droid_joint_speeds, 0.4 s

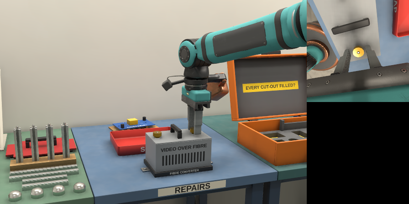R joints -6 -8 112 0 75 108, 567 57 118, 0 0 -100, 98 -20 0, 38. Camera -357 670 454, 87 -45 -23, -46 -89 0

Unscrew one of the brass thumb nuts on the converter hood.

[0.00, 0.00, 0.00, 0.00, -0.01, 2.00, 0.65]
